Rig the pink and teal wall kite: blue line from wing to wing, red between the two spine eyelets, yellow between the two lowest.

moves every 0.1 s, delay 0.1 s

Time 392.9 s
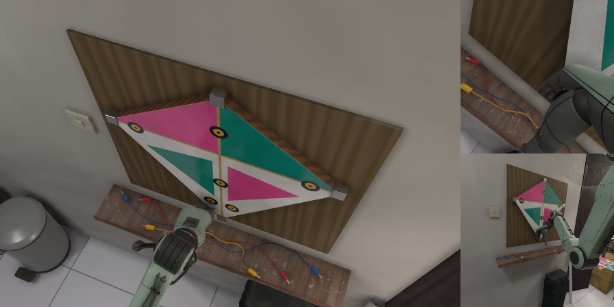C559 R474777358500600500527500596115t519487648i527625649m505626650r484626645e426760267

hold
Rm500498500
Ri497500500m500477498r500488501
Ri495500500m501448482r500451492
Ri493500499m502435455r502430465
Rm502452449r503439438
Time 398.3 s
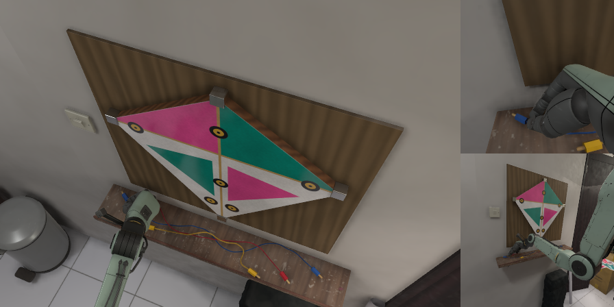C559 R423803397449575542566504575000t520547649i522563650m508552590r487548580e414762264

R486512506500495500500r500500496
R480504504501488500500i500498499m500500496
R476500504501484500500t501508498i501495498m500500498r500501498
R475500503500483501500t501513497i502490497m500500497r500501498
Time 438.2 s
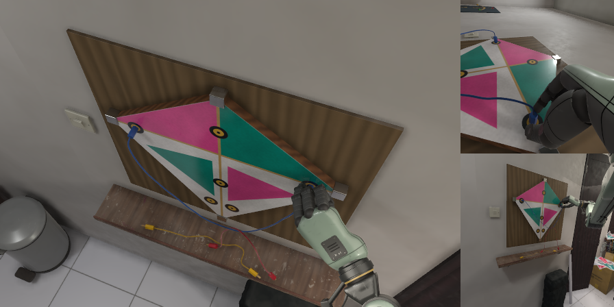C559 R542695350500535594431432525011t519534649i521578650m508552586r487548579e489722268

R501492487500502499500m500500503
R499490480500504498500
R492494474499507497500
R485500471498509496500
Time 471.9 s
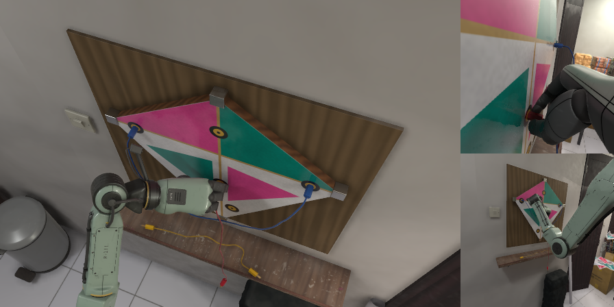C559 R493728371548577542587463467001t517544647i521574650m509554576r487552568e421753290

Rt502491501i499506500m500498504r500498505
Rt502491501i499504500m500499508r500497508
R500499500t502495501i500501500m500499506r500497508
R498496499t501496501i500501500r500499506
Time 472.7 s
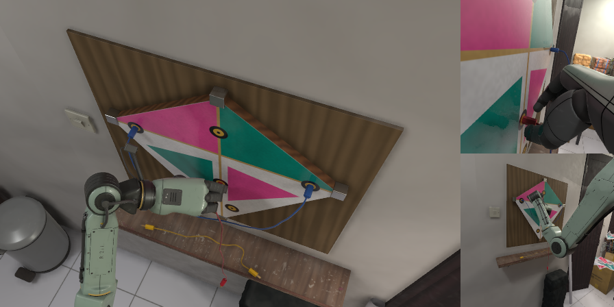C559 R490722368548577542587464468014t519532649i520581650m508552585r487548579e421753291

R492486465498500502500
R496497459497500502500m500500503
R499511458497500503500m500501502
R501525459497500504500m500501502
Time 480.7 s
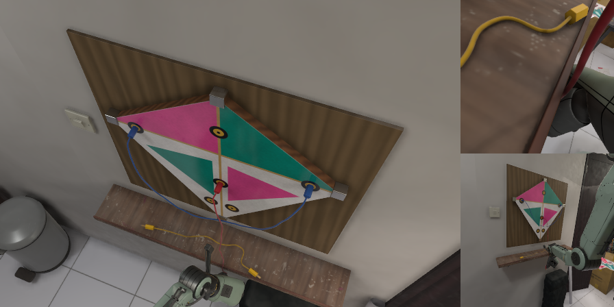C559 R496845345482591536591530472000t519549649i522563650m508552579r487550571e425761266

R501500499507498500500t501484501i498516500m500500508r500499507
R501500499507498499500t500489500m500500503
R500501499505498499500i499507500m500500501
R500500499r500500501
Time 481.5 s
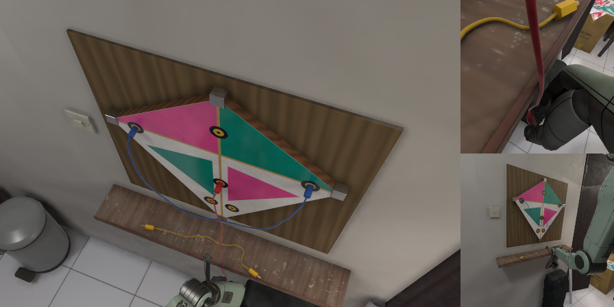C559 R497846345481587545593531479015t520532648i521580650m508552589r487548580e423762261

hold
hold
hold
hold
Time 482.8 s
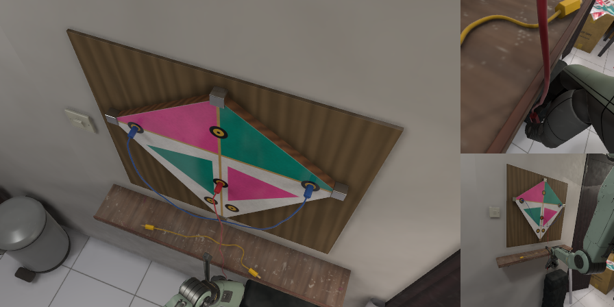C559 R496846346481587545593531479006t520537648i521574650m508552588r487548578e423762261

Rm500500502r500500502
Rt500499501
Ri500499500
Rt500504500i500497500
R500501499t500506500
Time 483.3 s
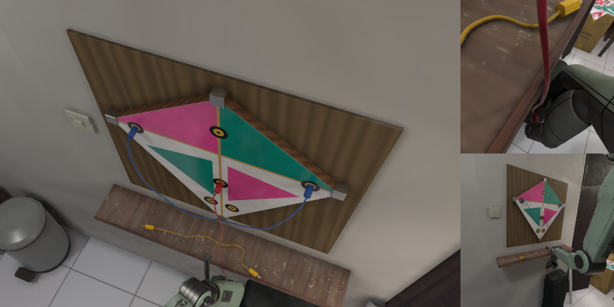C559 R496846346481587545593531479009t520536649i521575650m508552590r487548580e423762261

Ri500496501
R500500500t500504500
Rt500505500i501495500
Rt500501500i501497499
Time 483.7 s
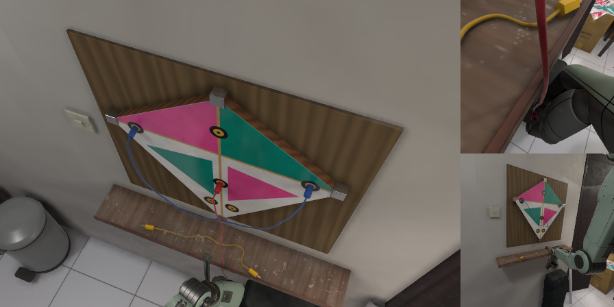C559 R496846345481587545593531479002t520541649i521572651m508552589r487548580e423762261

Rt500505498i501493498m500500499r500500499
Rt501509496i502490496m500499496r500500496
Rt501512496i502488496
R500500499t501514495i502487495m500500496r500500496
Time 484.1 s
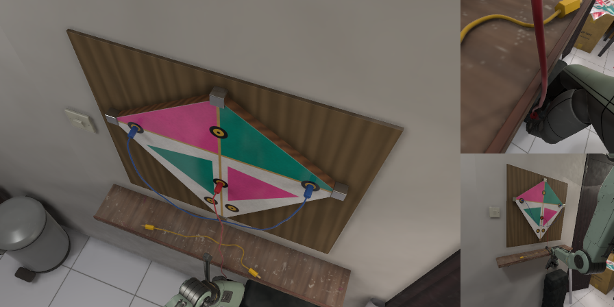C559 R496846346481587545593531479000t520542649i522570650m508552588r487548579e423762261

R500498497501499499500t502517495i502484495m500500496r500500497
R500494493502498498500t502518494i502484494m500500496r500500497
R503487487504496496500m500500496r500500497
R508479483506493493500m500500496r500501497
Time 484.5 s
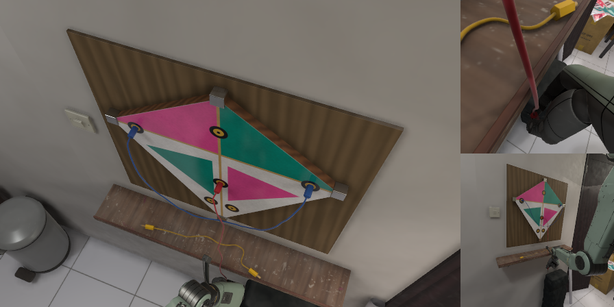C559 R496845344481587546593530481000t520543648i522569650m508552583r487548574e422762259

R513470478508491491500
R518463476508490490500m500500496r500501497
R521459476508490490500
R522456478508490490500
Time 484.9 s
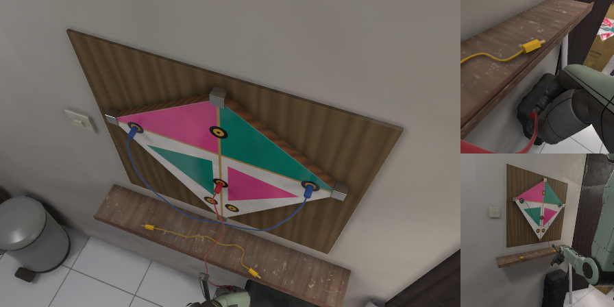C559 R502832335486584553598519496000t519543648i522569650m508552579r487549571e414764250

R522455480508491490500m500502499r500501498
R521455481508491490500
R521453482507491490500
R520452484507491490500r500502499
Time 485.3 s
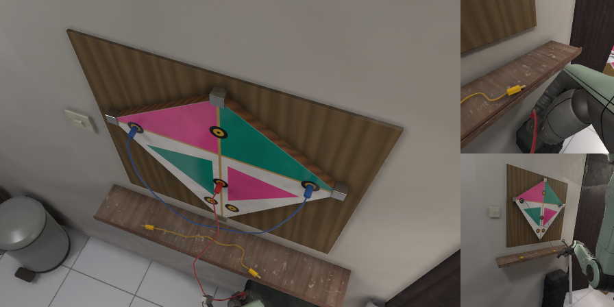C559 R512812326490579561599503512000t519543648i522569650m508554576r487550568e410764247

R520452486507491490500
R519452487507491490500
R517451488508491489500
R516450489508491489500
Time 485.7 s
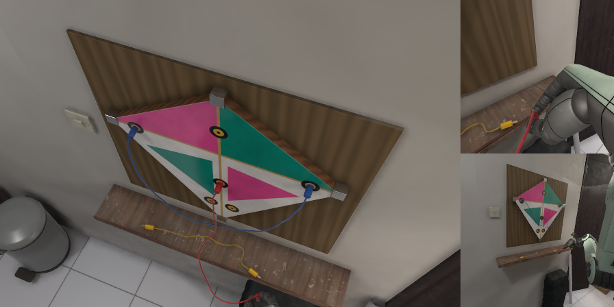C559 R520790320494574567596486525000t519543648i522569650m508554576r487552567e414764247

R515449491507491490500
R513449493507491489500
R511449495508491489500
R509448497508491489500
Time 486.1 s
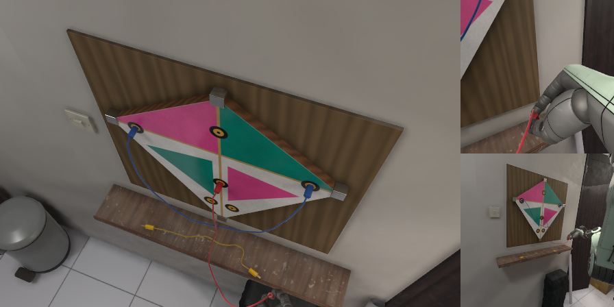C559 R527767316496567574587466535000t519543648i522569650m508554576r487552567e423763248

R507447498508490489500
R505447500509490489500
R502448503509491488500
R499448506509491488500
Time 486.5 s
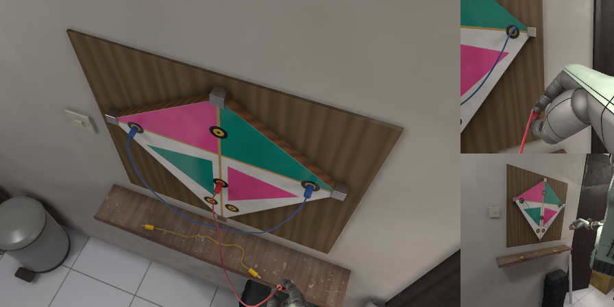C559 R530743315496558582574447541000t519543648i522569650m508554576r487552567e434761248

R495448509510490488500
R492450512510490488500t504518494m500500499
R489452515510490489500
R485453517510489489500
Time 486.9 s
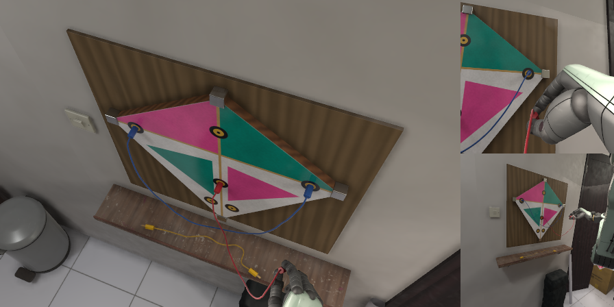C559 R528719319494547588556428542000t520543648i522569650m508554576r487552567e444758249

R482455520511489488500
R479458523511490489500
R475461525511490489500
R473464528511490489500
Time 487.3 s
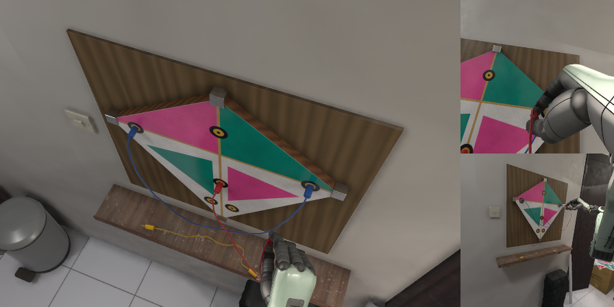C559 R520698328486535593535414538000t520542648i522569650m508554575r487552567e452755253

R471468530510490490500t501517494i503483494
R469471532510489490500
R468475534511489490500
R469479535511490490500
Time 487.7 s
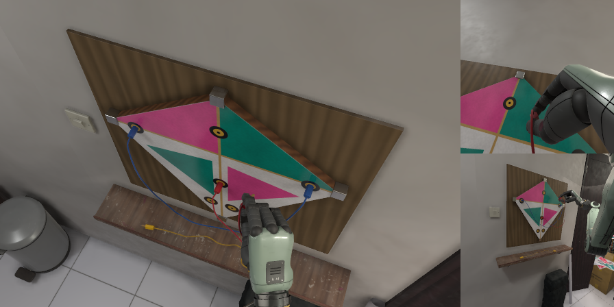C559 R507683341476524594514405528000t520542648i522569650m508554575r487552567e456752260

R472484533510490490500
R476488530509491491500
R484493525507492493500
R491496519506494494500
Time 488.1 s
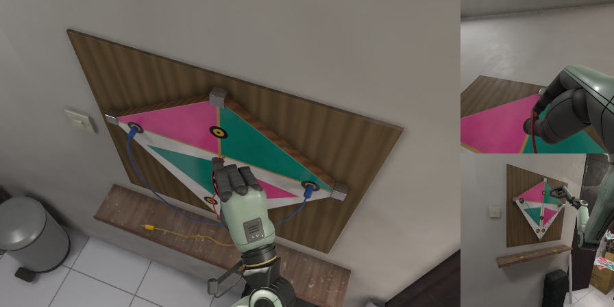C559 R494675356465514593496401514000t520543648i522569650m508554575r487552567e458748270

R497498512504496495500
R500499507502497497500
hold
hold
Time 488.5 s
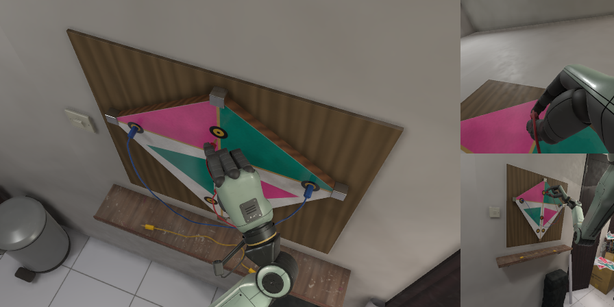C559 R492674362459511591488401507000t520543648i522569650m508554575r487552567e461745275

hold
R501500504501500500500
R502500509
R503501510
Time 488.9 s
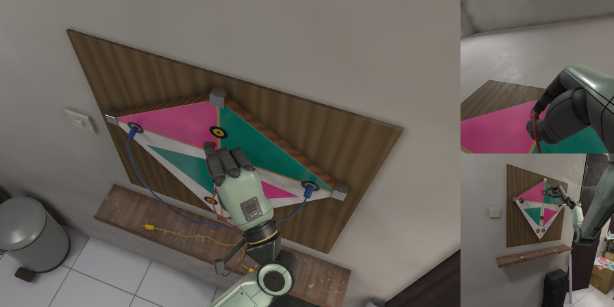C559 R492674363459511591488401506000t520543648i522569650m508554575r487552567e462745276

R503501508
R502500505
R501499503500500499500
R501500503
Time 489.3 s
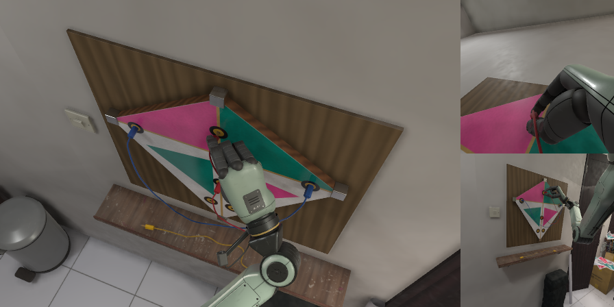C559 R493674367459510591488401506000t520543648i522569650m508554575r487552567e463743278

R501501504
R501501504501500500500
R501501503
hold
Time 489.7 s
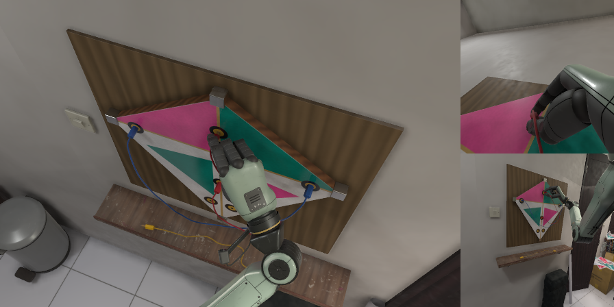C559 R494674368459510591487401505000t520543648i522569650m508554575r487552567e463743279

hold
R500501502t502521493i503479492m500500501
Rt503530488i505471487r500499501
Rt504531487i506469486
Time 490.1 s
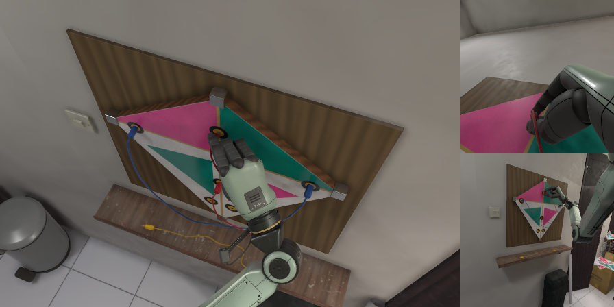C559 R494674368459510591487401504000t520543648i522569650m508554576r487552567e463743279

Rt504531487i506469485
R501501504
R502502506501500500500
R502502507
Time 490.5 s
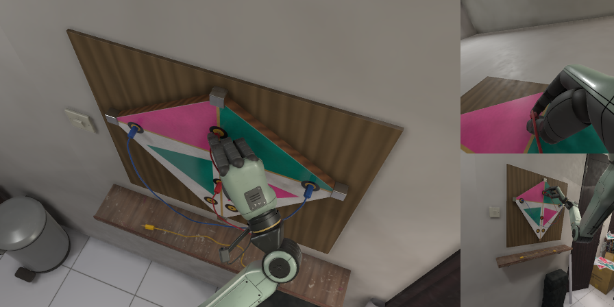C559 R494674368459509591487401504000t520543648i522568650m508554576r487551568e463743279

R502503508
R503503509
R503503511
R503503512
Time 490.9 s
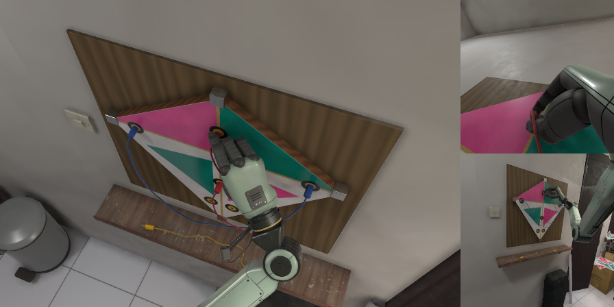C559 R494674369458508591487401503000t521543648i522568650m508554576r487551568e463742280

R503503512
hold
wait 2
R502502505
R501501502
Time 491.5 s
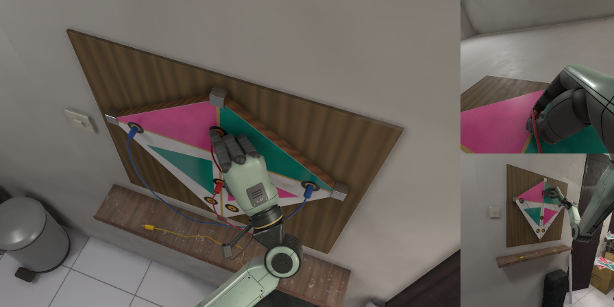C559 R494674370458508591487401503000t521543648i522569650m508554576r487551568e464741280

R500500500
R500499499
R500499499
hold
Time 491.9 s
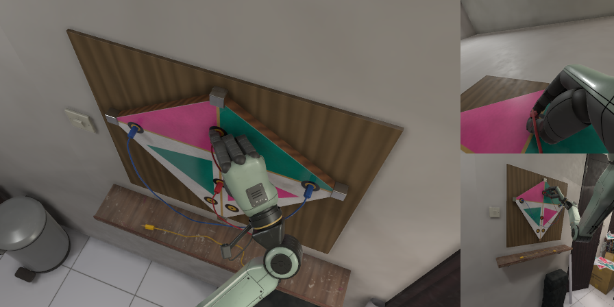C559 R494674370459509591487401504000t520543648i522568650m508554576r487551568e464742280

R500500499
hold
hold
hold
R500499498
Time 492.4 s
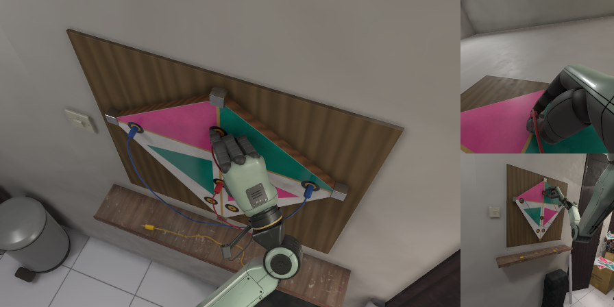C559 R494674370459509591487401504000t520543648i522568650m508554576r487551568e464742280

hold
hold
R500500499t502524491i504476490
R500500500t501508497i501492497
Rt500499500i500501500
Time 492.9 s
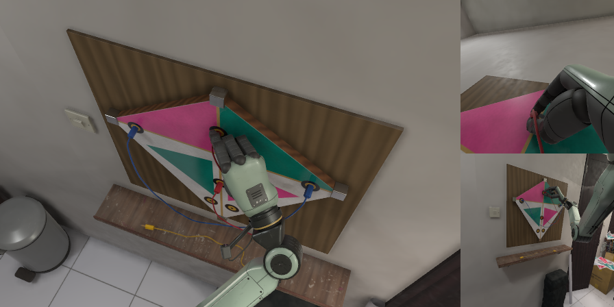C559 R494674370459509591487401504000t520543648i522569650m508554576r487551568e464742280

hold
Rt500499500
Ri500500499
Rt500498500i500502500
Rt500494500i499507500m500499503r500499503
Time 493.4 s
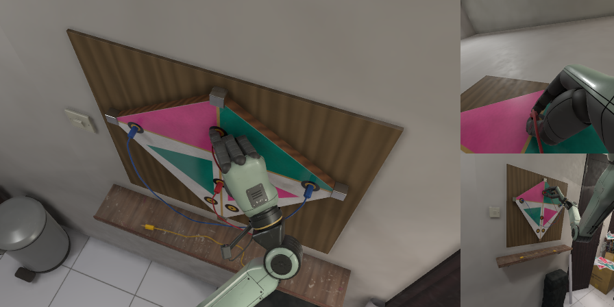C559 R494674370459509591487401504003t519540648i522571650m508554576r487551568e464742280

Rt500493500i498508500m500498505r500499506
Rt500496500i499505500m500499509r500499506
R500500501r500499507
Rr500499506
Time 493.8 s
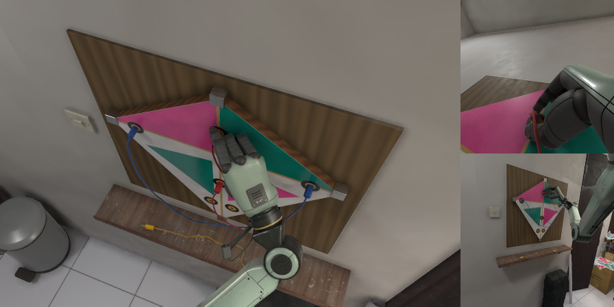C559 R495674370459509591487401504012t519534648i521578650m508552582r487550573e464742280

Ri500499500m499500503r500499505
Rm499500503
hold
Rm500500502
R500500499m500500502
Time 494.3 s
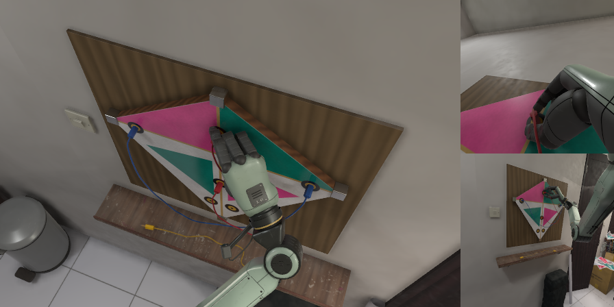C559 R495674370459509591487401504011t520534648i521578650m508552588r487549580e464742280

R502499497t500505499i500494499m500500501r500500499
R507497490t501513497i502486496m500500497r500500497
R512495481t502521494i503479493r500500496
R516493470499500500500t500497501i500504501m500500501r500500501
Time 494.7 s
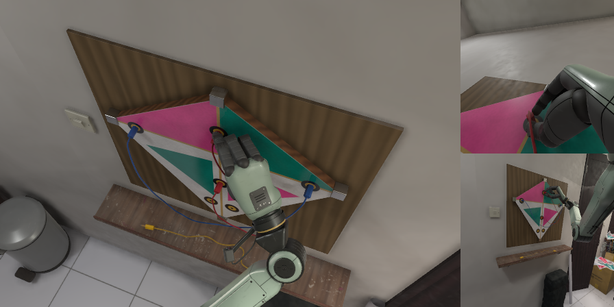C559 R497673367459509591487401504000t520542647i522568648m508552588r487549578e465742279

R517492459497500501500i498511504
R512493455495500502500
R502497456493500502500i499504501
R489504461491500503500
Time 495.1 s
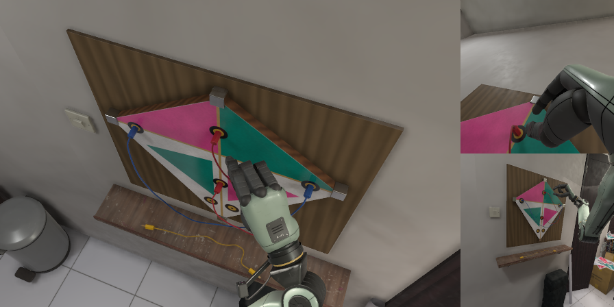C559 R503671349459513590489401509007t520537648i521575650m508552590r487549579e469741271

R475512465488500504500
R466520471487501505500
R461527479487501505500
R460532487487500505500
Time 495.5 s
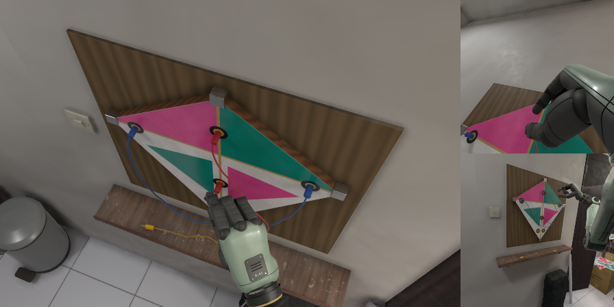C559 R491678334459527587496404527008t520536648i521575650m508552590r487549579e461749261

R462536494487500504500
R464539499487500504500
R464541502487500504500
R465541503488500504500
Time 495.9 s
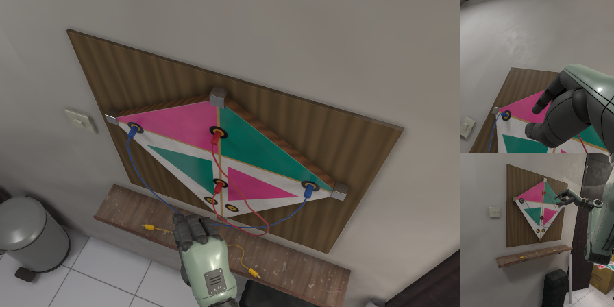C559 R474695332458541581503411546008t520536648i521575650m508552590r487549579e444758256

R466541505488500504500
R468543507488500504500
R470544508488500504500
R473545509488501504500
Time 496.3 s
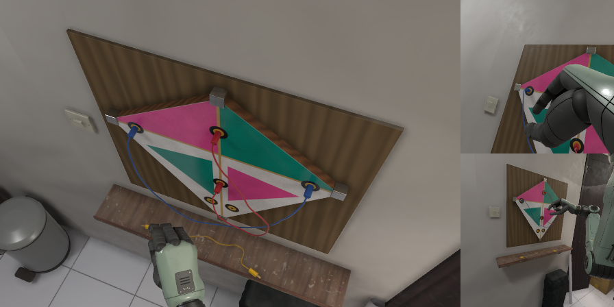C559 R459715334455552573509421561008t520536648i521575650m508552590r487549579e425763252

R476546510488501504500
R479548512488501504500
R483549513487501504500
R488549515487501504500
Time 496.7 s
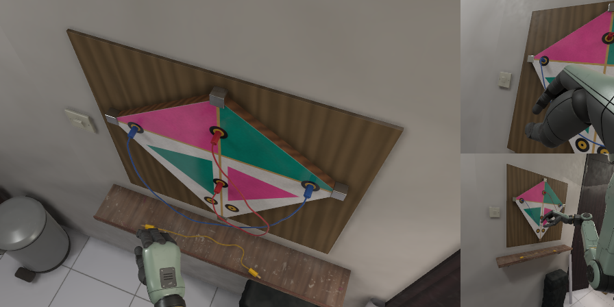C559 R448736339453561563515435574008t520536648i521575650m508552590r487549579e410764246

R493551517487501504500
R497551519487501505500
R500550521486501505500
R504547526485502504500
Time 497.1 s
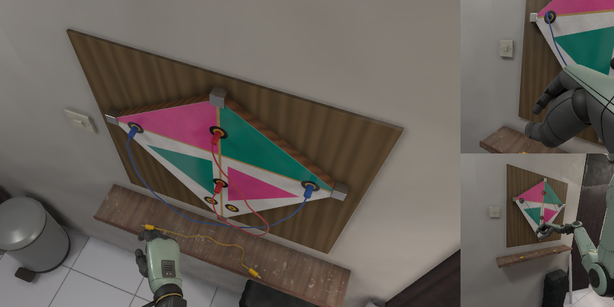C559 R445760346448569550520453586008t520536648i521575650m508552590r487549579e406764244

R508545530485502504500
R512542534484502505500
R515539537483502505500
R515536537484502505500
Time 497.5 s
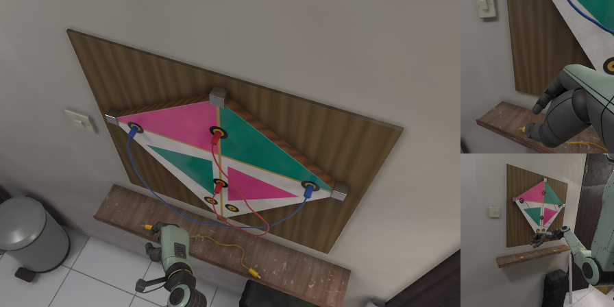C559 R448780359442574533525477594008t520536648i521575650m508552590r487549579e415764251

R513532534486502504500
R509527527488502503500
R506520520491502502500
R504513514494502501500
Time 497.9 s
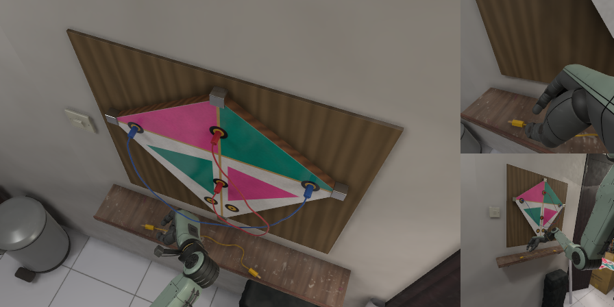C559 R452794371437575518527499596008t520536648i521575650m508552590r487549579e426761265

R502508508497501500500
R501504504499501500500
hold
hold
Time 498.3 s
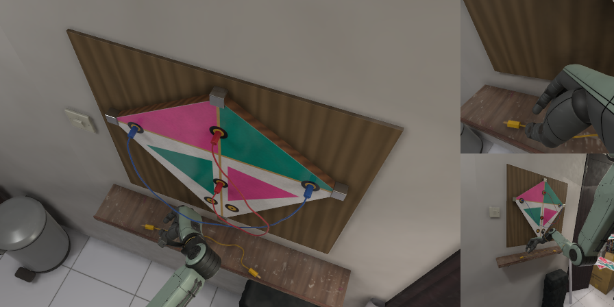C559 R453798374436575516528504596008t520536648i521575650m508552590r487549579e429759269

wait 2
Rt500503500i501497500
Rt500505500i501495500
hold
Rt500504500i500495500
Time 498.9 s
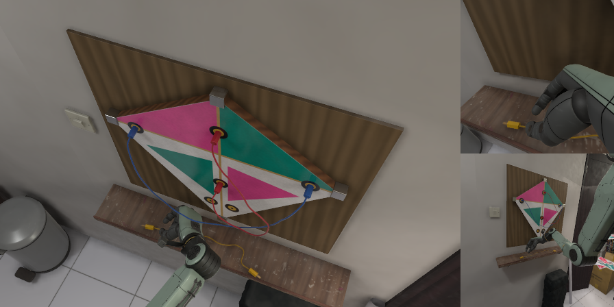C559 R453797374437576516528503596003t520539649i522572650m508552590r487549579e429759269

Rt500504500i500495500
Ri500495500
Rt500504500i501495500
Rt500504500i501495500
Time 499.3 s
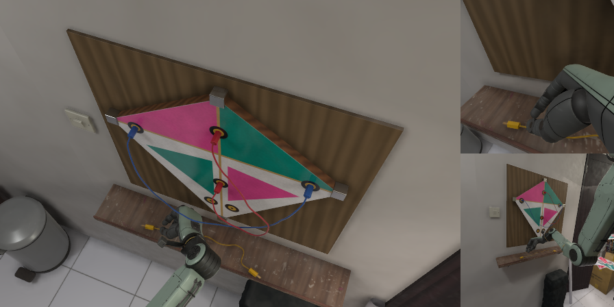C559 R453797374437576516528503596000t520544649i522566650m508552590r487549579e429759269

Rt499504500
Rt499504500
R498501500t500501499i500497499
R496504501t501505498i501493498m500500499r500500499
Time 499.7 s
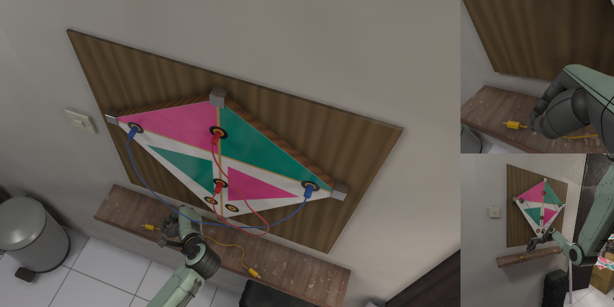C559 R453797374437576516528503596000t519547649i523563651m508552590r487549579e429759269

R491509504t500504499i500495499m500500496r500500497
R484516506500499500500r500500496
R481520506t500504499m500500496
R483519505m500500497r500501497
